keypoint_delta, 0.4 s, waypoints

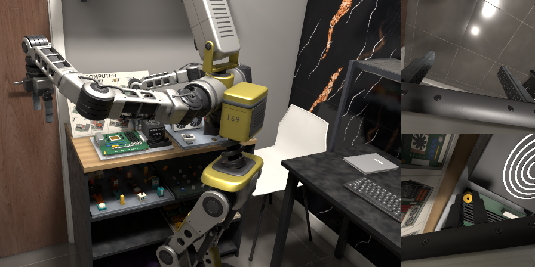R -265 752 1679, -1 100 0, 92 0 -39, 15. L -464 466 1108, 0 100 0, 61 0 -79, 110. Base. Camera 798, 3 41 91, 100 -7 0

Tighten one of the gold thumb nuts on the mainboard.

R500500501526500515478500483 L500500500 B500500500
